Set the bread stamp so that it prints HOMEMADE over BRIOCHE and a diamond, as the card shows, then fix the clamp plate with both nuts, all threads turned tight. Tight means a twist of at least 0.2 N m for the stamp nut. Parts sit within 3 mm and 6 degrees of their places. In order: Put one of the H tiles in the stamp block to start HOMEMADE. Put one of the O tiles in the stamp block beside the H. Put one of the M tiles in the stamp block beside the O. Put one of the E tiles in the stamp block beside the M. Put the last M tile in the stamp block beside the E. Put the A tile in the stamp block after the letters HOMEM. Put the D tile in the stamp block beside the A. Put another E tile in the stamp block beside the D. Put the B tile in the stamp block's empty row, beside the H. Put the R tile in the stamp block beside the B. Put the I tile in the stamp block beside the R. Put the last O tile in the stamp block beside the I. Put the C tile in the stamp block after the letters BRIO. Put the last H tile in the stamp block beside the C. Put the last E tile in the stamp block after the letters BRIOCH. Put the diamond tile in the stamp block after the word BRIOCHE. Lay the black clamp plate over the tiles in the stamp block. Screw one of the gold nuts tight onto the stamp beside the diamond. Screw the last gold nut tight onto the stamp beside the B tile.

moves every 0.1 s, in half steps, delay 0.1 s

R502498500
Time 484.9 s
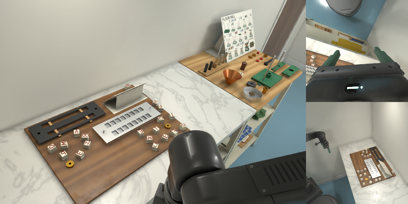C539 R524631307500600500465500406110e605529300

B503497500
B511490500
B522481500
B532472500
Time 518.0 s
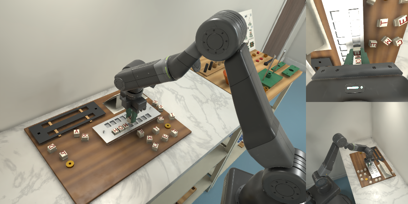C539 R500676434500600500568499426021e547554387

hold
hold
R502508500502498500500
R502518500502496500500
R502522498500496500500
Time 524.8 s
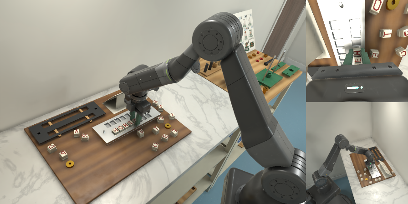C539 R504683439500600500569500428034e547557391

R502494498
R502490498
R496484497
R489474494500502500500
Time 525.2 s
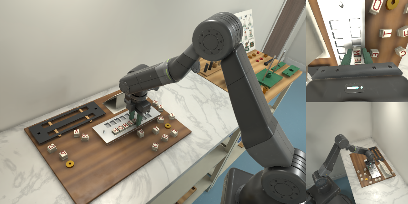C539 R504682439500600500569500428034e547557391

R468472486500508500500
R442478475500516500500
R417490464500522500500
R404496458500526500500
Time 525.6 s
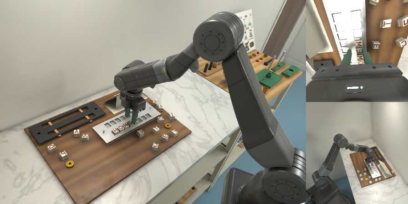C539 R497678436500600500564500423034e545556388

R398498457500526500500
R398498457500526500500
R398500457500528502500
R398502457502528502500
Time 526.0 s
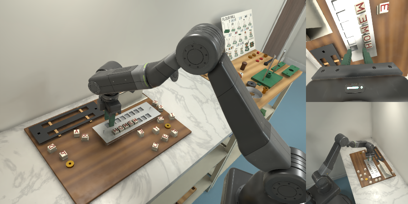C539 R475677427501600500548499412034e535564383

R402504460500526500500
R410508461500524500500
R430508471500518502500
R459504482500510502500
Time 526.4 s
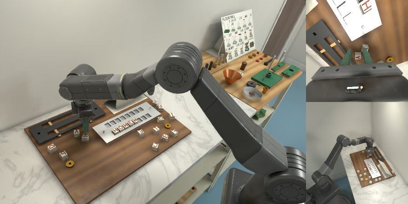C539 R454678419501600500530500405034e524576378

R483500493500504502500
hold
R500498498
hold
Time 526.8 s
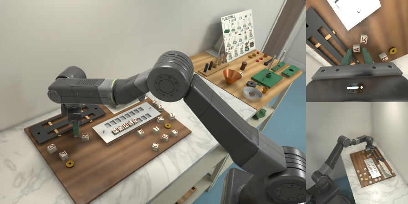C539 R448679416500600500525500403034e521580377

hold
R502510502500502500500
R502520502
R502526500
R502524500500500500466
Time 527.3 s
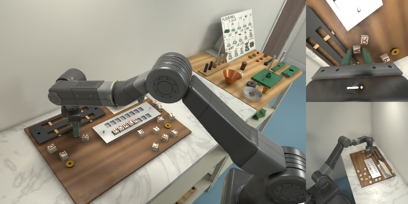C539 R448682417500600500524500403034e521582377

R502516500
hold
hold
hold
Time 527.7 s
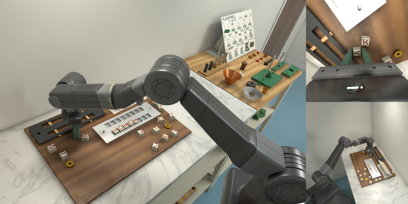C539 R448685417500600500524500403022e520584377

hold
hold
R500490498
R502480498
R508462501500506500500
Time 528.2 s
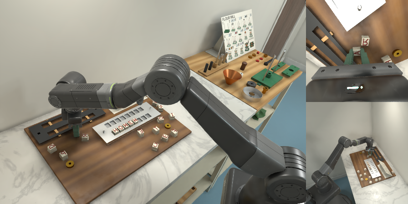C539 R448684417500600500524500403021e520583377

R515450507500518500500
R532452514500540500500
R551468522500562500500
R566484526500576500500
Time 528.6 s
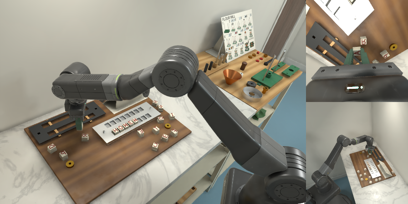C539 R452675419500600500503500400021e524577377

R572494529500584500500
R572498529500588500500
R572498531500588498500
R572498529500588498500
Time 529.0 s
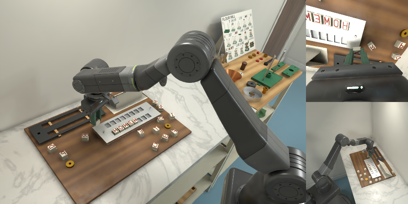C539 R467674425500600500443500417021e532567381

R572498529500588500500
R574498530500588500500
R574498530500588498500
R572498529500588498500
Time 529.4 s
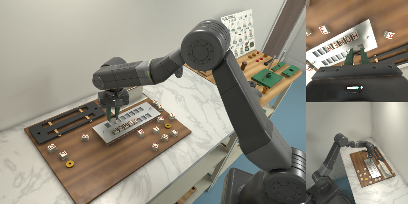C539 R483674432500600499405500470021e539560384

R572500529502588500500
R572500529502588500500
R572502529500586500500
R566506528500580500500
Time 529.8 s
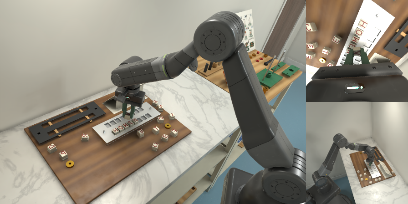C539 R498674438500600500406500534021e547555388

R559508523500572498500
R540506515500550498500
R521504506500526500500
R508502501500510500500
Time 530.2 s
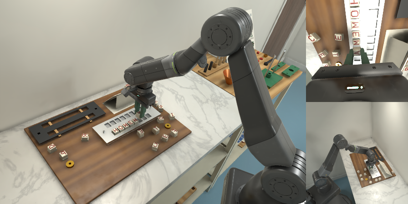C539 R509676443500600500431500572021e552553392

hold
R502498498
hold
hold
R500498498
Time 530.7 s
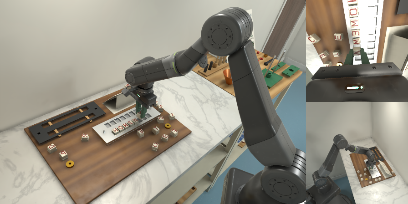C539 R509676443500600500432501574021e552553392

R500504498
R500512498
R500518498
R500520498
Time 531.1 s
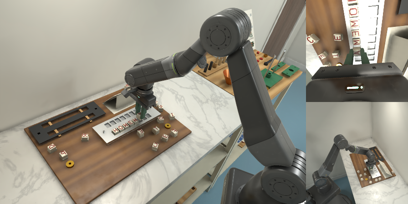C539 R509678443500600500432501574021e551554393

R500520498502500500500
R502518498
R500514498
hold
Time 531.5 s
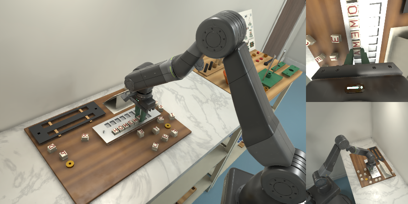C539 R509683443500600500432500574021e549556394

hold
hold
R500498498500500502513
hold
hold
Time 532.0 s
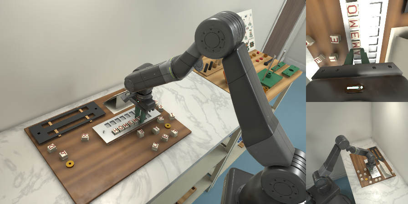C539 R509683443500600500432500574021e549557394

hold
R502496498
R502492498
R499482496500498500500
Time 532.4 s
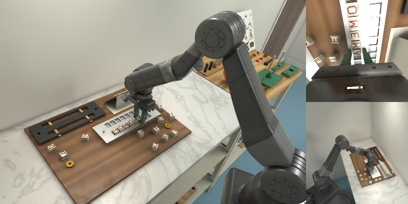C539 R509683443500600500432500574034e549557394

R490472490500492500500
R469472478500480500500
R440480461500464500500
R416490448500448500500
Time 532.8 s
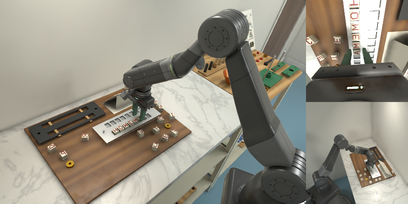C539 R506678441500600500427500569034e550555391

R403496440500440500500
R400498435500436500500
R398498435500436500500
R398498437500436500500
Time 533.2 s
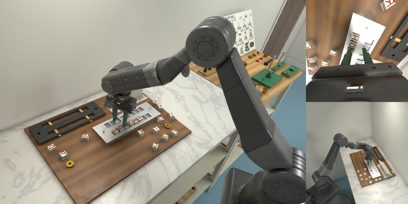C539 R486677429500600500405500532034e540559384

R398500437500436502500
R398500435500436502500
R398498435500436502500
R398500437500436500500
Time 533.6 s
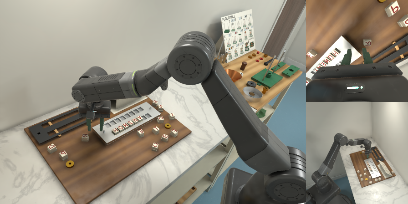C539 R463677415500600500401500484034e530567376

R398502437500438500500
R403504440500440502500
R411506443500444502500
R431508457500456502500
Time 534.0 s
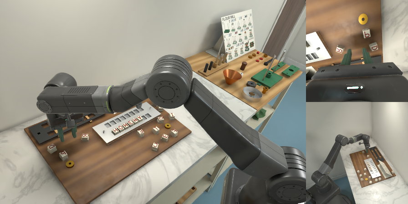C539 R441678402500600500419501441034e519581368

R458506474500472500500
R484500489500488502500
R497498495500496502500
R502498500
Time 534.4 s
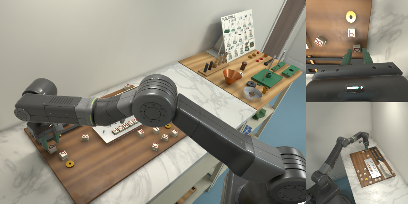C539 R430679395500600501435501424034e513591365

hold
hold
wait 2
R504498503
hold
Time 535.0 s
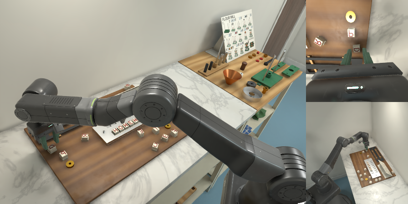C539 R430679395500600500435500424034e513591365

hold
R502498500
hold
R502500500
R502508500
R502518500
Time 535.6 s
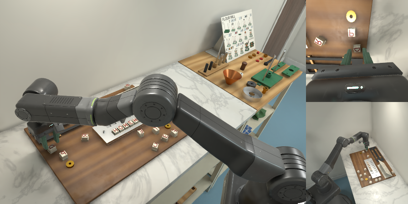C539 R430680396500600500435500424034e513591365

R502526498
R502524498500500500466
R502514500
hold
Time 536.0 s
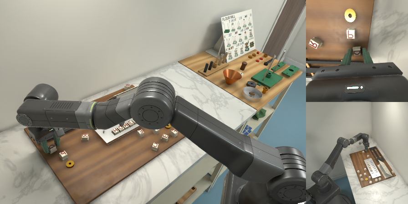C539 R430685396500600500435500424034e512594365

R502498500
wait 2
R504496501500502500500
R511490506500506500500
R522480514500512500500
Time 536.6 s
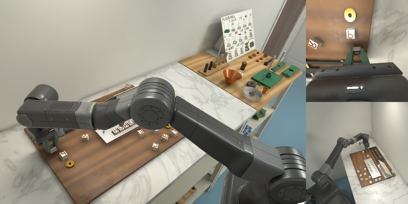C539 R430685396500600500435500424021e512594365

R551458532500528500500
R579442547500544500500
R601442561500556500500
R610456567498562500500
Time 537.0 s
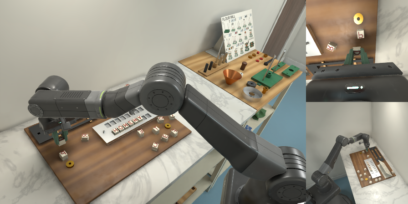C539 R440677402500600501421500439021e519581368

R611476569498564500500
R611490569500564498500
R611498569500564498500
R613498570500564498500
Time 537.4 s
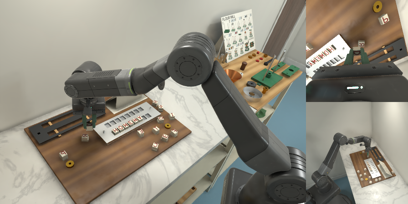C539 R464672417500600500402500482021e532565376

R614498568500564500500
R612498567502564500500
R612500567500564498500
R610506567500562498500
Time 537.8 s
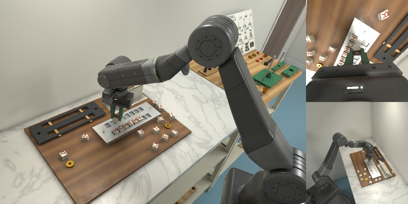C539 R488672432499600500405499530021e544556384

R602516563500558498500
R590520555500552500500
R563516536500536500500
R533510518502518498500
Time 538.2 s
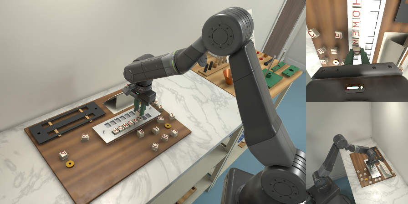C539 R510675445500600499426500568021e553553393

R513504504502506498500
hold
hold
R500498498500500500500
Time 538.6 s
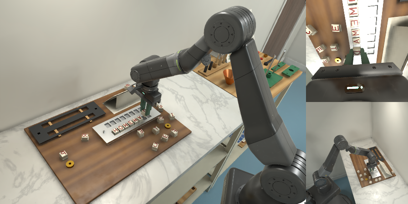C539 R514676448500600500432500574021e554553395

R500500498
R498508498
R498516498
R500520498
R502520498
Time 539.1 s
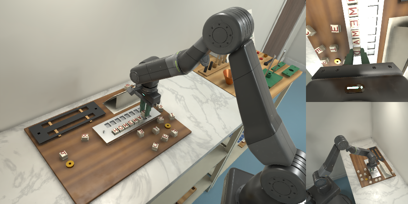C539 R514678448500600500432500574021e553554395

R502518498
R500516498
R500510498
hold
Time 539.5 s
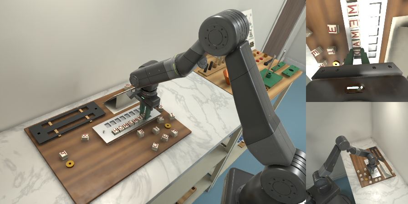C539 R514683448500600500432500574021e551556397

hold
hold
hold
R501498496
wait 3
R500498498500500500513
hold
hold
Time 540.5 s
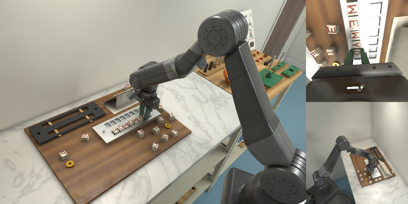C539 R514683448500600500432500574021e551557397

hold
hold
hold
R500494498
R500488498
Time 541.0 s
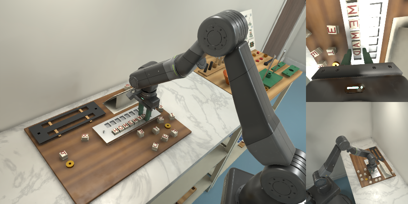C539 R514683447500600500432500574034e551557397

R503478494500498500500
R510464488500496500500
R523462472500488500500
R541470453500478500500
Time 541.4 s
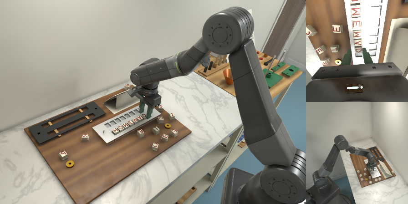C539 R515677446500600500430500572034e553554395

R559486434500470500500
R569498423500466500500
R569508423500464500500
R562516428500466500500
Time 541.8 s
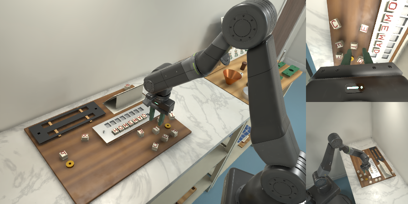C539 R528675432500600500416500554034e561545387

R549518444500474500500
R531514465498484500500
R515508482
R505502493500498500500
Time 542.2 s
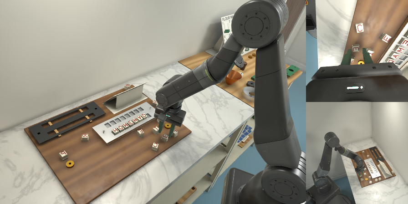C539 R536679422500600500408500539034e564541382

hold
hold
hold
R502510500
R502520500500502500500
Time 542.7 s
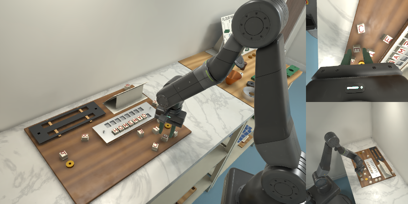C539 R536679421500600500408500539034e564541382

R502526500
R502526498500500500466
R502516498500500500500
hold
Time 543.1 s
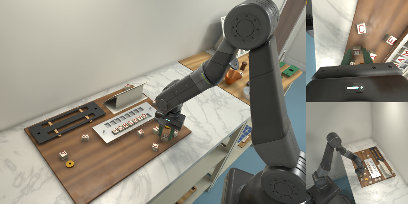C539 R537684421500600500408500539034e560544385

hold
R500496498
R500490500
R497480504500502500500
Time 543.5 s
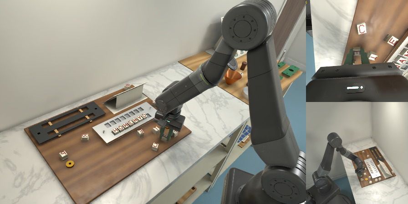C539 R537685421500600500408500540021e560545385

R487460524500510500500
R473444548500520500500
R455448577500532500500
R442466597500540500500
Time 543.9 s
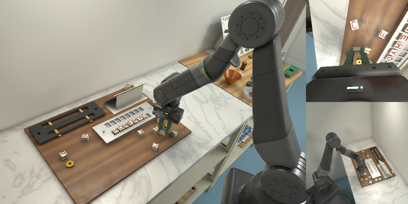C539 R533677427500600500411500546021e564542384

R439494601500540500500
R447514590502536500500
R466518561502524500500
R482510531502512500500
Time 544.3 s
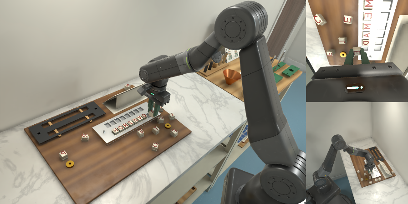C539 R521675447500600499428501570021e558550394

R494502511
hold
hold
hold
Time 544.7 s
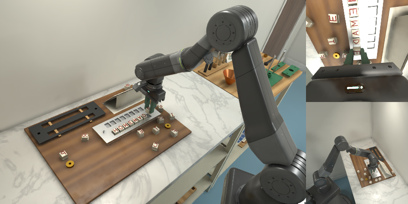C539 R519676452500600500432500573021e556553397

R501508496
R501518496500496500500
R500522498
R502520498
R502518498
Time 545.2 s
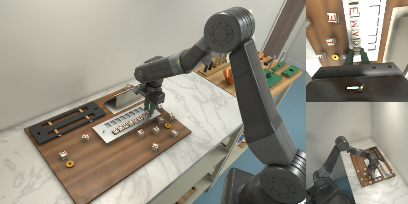C539 R519680452500600500431500572021e555555398

R500516498
R500508498
hold
hold
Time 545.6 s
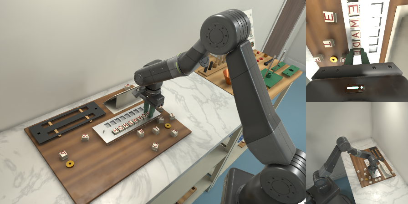C539 R519683452500600500431500572021e554557400

R502498498500500500513
hold
hold
hold
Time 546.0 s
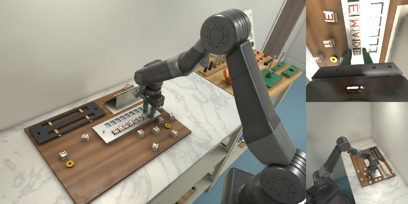C539 R519683452500600500431500572034e554557400

hold
R500492498
R500480498
R497456504500494502500
R491434517500484502500
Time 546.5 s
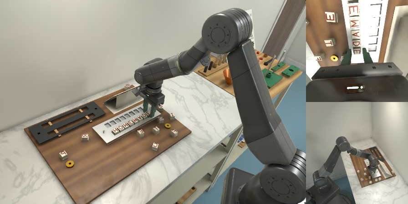C539 R519680452500600500430500572034e554556399

R478418541500462500500
R466410565500440500500
R457414582500424500500
R453422589500416500500
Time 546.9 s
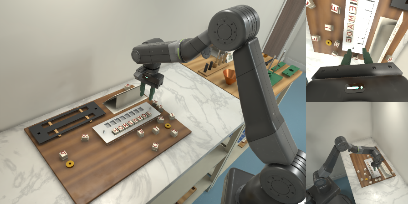C539 R513662463500600500411500545034e558553399

R450446593500414500500
R450478593500414500500
R450518593502414500500
R450548593502416500500
